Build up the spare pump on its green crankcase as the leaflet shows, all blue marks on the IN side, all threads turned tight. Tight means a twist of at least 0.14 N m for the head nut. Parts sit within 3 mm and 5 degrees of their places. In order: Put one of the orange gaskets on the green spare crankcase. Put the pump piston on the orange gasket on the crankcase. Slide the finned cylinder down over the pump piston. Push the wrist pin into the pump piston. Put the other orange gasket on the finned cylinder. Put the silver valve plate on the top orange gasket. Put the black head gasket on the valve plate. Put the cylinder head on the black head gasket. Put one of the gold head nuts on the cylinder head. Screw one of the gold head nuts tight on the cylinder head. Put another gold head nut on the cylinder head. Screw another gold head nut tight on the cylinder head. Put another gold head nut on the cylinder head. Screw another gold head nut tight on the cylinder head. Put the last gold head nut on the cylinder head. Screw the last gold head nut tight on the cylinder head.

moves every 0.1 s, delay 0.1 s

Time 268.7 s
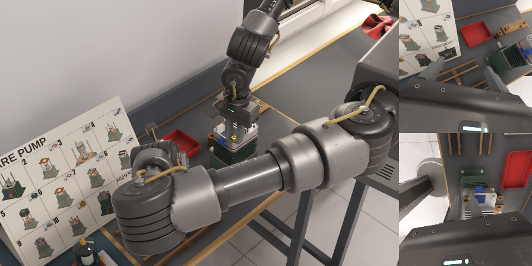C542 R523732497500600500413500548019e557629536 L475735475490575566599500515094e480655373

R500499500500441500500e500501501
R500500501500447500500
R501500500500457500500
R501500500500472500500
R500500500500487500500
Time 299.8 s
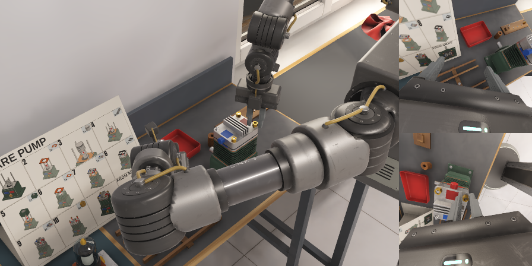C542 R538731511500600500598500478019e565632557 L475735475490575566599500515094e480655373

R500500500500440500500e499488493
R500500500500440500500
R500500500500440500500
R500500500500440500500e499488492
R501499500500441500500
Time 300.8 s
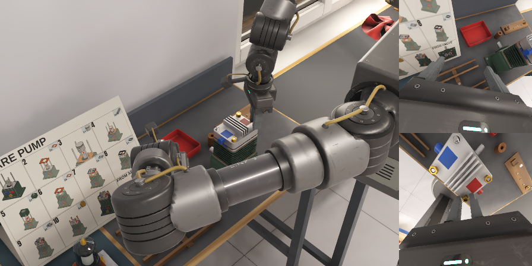C542 R538731511500600500469500595019e564620549 L475735475490575566599500515094e480655373

R500500501500439500500e500501501
R500500500500441500500
R500500500500440500500e500504502
R500500500500440500500
R500500500500440500500e500501501
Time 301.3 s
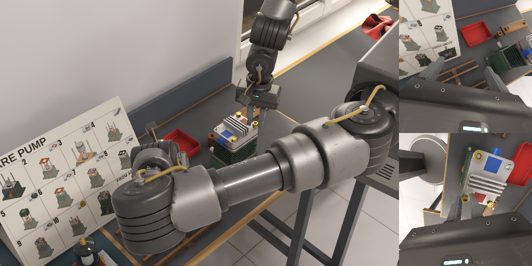C542 R538731511500600500402500521019e564620549 L475735475490575566599500515094e480655373

R501500500500447500500e500503503
R501500500500457500500
R501500500500472500500
R500500500500487500500
hold
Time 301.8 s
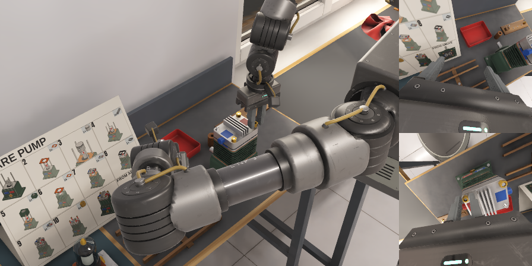C542 R538731511500600500418500443019e564620550 L475735475490575566599500515094e480655373

hold
R500500500500500500490
hold
hold
hold
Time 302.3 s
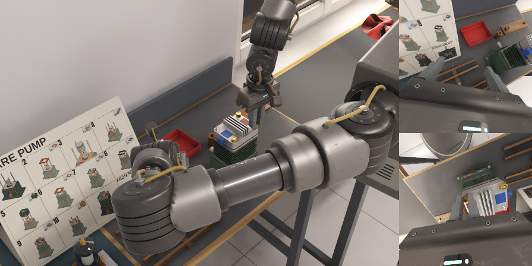C542 R538731511500600500420500440013e564620549 L475735475490575566599500515094e480655373

R500500500500513500500
R500500500500534500500
R500500500500550500500
R500500500500556500500
R500500500500558500500
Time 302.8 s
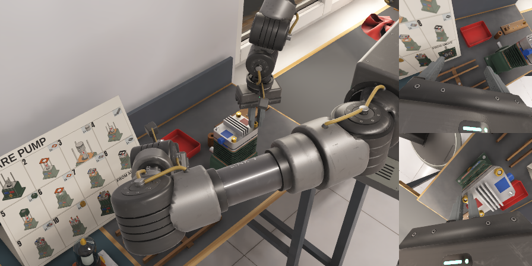C542 R538731511500600500401500485012e564623551 L475735475490575566599500515094e480655373

R500500500500558500500
R500500500500558500500e501510507
R500500500500558500500
R501500500500558500500
R501500500500558500500
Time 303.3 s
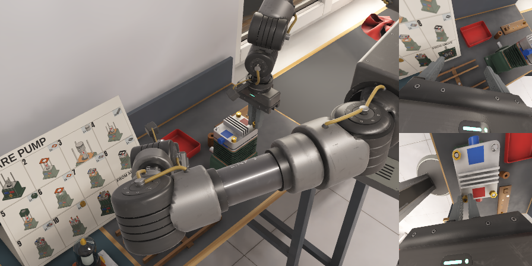C542 R538731511500600500435500576012e565629555 L475735475490575566599500515094e480655373

R501500500500558500500
R501500499500558500500e501508505
R501500499500557500500
R501500499500557500500
R501500499500558500500
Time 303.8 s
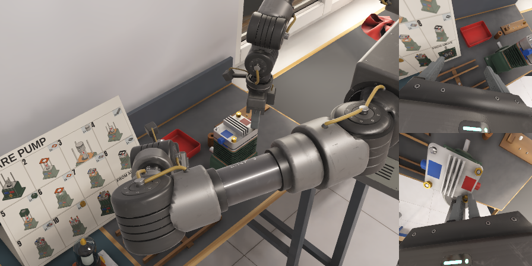C542 R538731511500600500529500596012e565634558 L475735476490575566599500515094e480655373

R501500499500558500500e500504501
R501500499500558500500e500497500
R501500499500557500500
R501500499500557500500e500505501
R500500499500558500500e500497500
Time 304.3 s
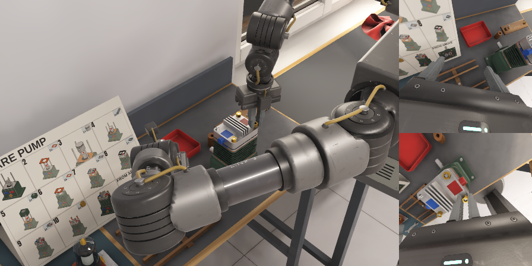C542 R538732512500600500596500527012e565637559 L475735475490575566599500515094e480655373

R500500499500557500500
R500500499500557500500e500503501
R500500499499557500500e500498499
R500500499499558500500
R500500499500557500500e500504501
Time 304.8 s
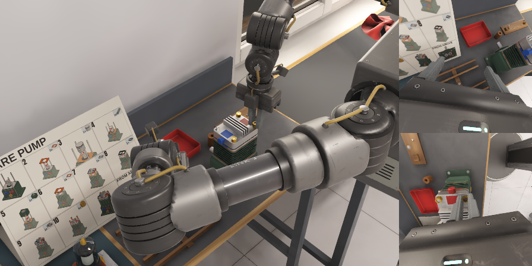C542 R538732512500600500580500440012e565637559 L475735476490575566599500515094e480655373

R500500499500558500500e500503501
R500500499500545500500e499495497
R500500499500524500500
hold
hold
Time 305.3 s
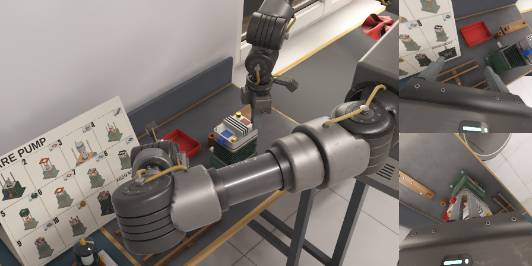C542 R538732511500600500512500401012e565636559 L475735475490575566599500515094e480655373

hold
R500500499500500501510
R500500499500500500507
hold
hold
R500500501500487500500
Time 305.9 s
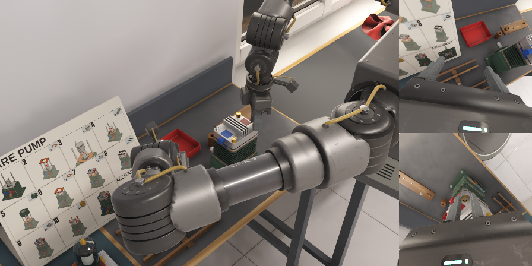C542 R538732511500600500511500401019e565636558 L475735475490575566599500515094e480655373

R500499501500465501500
R500499500500448500500e500487497
R500500500500441500500
R500500500500440500500
R500500500500441500500e500488496
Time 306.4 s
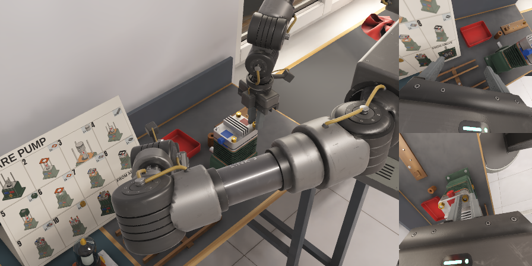C542 R538732511500600500559500419019e565633557 L475735476490575566599500515094e480655373

R500499500500440500500
R501500500500440500500
R501500500500440500500e499487492
R500500500500440500500
R500499500500441500500
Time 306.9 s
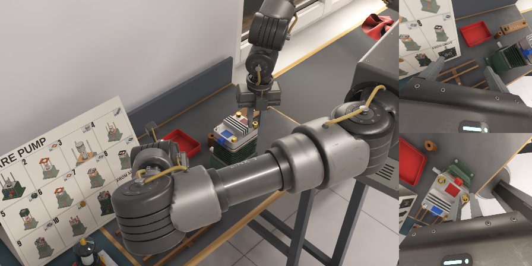C542 R538732511500600500598500521019e565627554 L475735475490575566599500515094e480655373

R500500500500441500500
R500500500500440500500e499487491
R500500501500440500500
R501499500500441500500e500496497
R501500500500441500500
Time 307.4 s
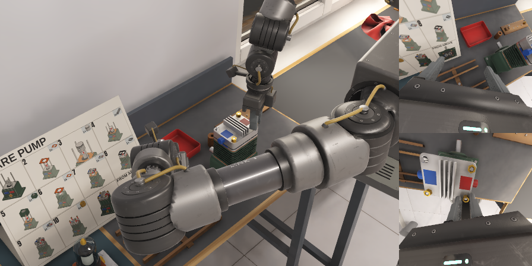C542 R538732511500600500531500595019e564621550 L475735476490575566599500515094e480655373

R500500500500440500500e500500500
R500500501500440500500e500500500
R500500500500441500500
R500500500500440500500e500502501
R500499500500440500500
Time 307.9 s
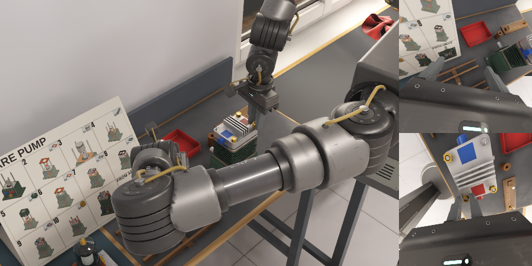C542 R538732511500600500442500581019e564621549 L475735475490575566599500515094e480655373

R501500500499440500500e501500502
R501500501500440500500e500500500
R500500500500440500500
R500500500500446500500e500503501
R500500500500457500500
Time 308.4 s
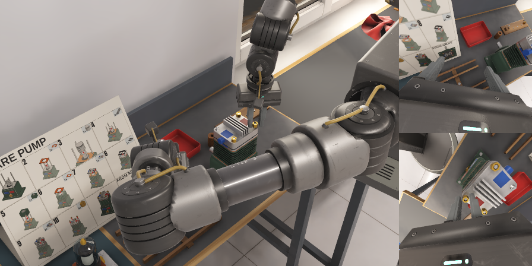C542 R538732511500600500401500490019e564620549 L475735475490575566599500515094e480655373

R500500500500472500500
hold
R501500500500497500500
hold
R500500500500500500490
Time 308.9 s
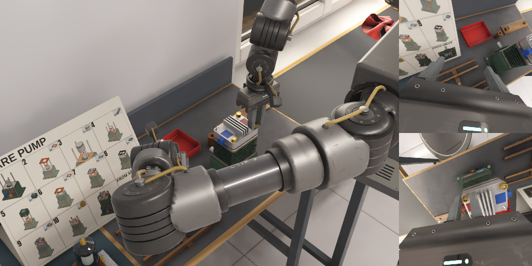C542 R538732511500600500420500440019e564620549 L475735475490575566599500515094e480655373

hold
hold
hold
R500500500500512500500
R500500500500534500500
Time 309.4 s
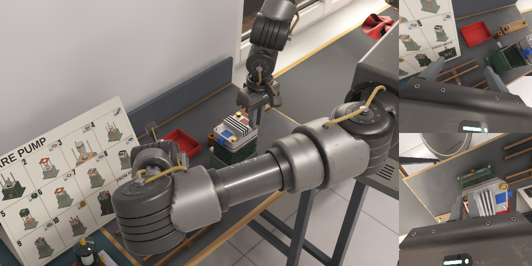C542 R538732511500600500419500441012e564620549 L475735475490575566599500515094e480655373

R500500500500550500500
R500500500500557500500
R500500500500558500500
R500500500500557500500
R500500500500558500500
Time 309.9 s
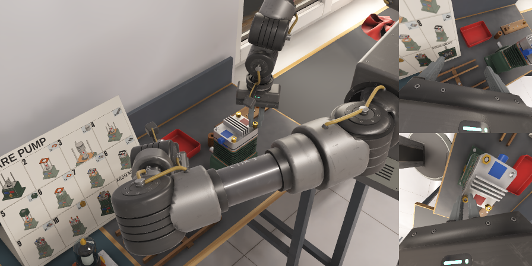C542 R538732511500600500403500525012e565625553 L475735475490575566599500515094e480655373

R500500500500558500500
R500500499500558500500
R500500499500558500500e501508506
R500500499500557500500
R500500499500557500500
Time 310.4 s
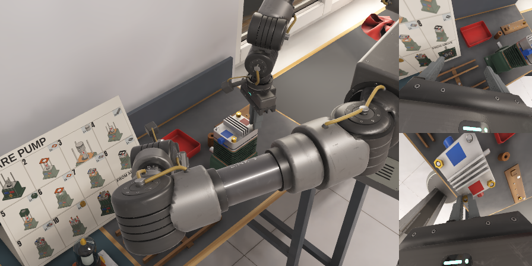C542 R538732511500600500470500595012e565632557 L475735476490575566599500515094e480655373

R501500499500557500500
R501500499500558500500
R501500499500558500500
R500500499500558500500e500499500
R500500499500558500500
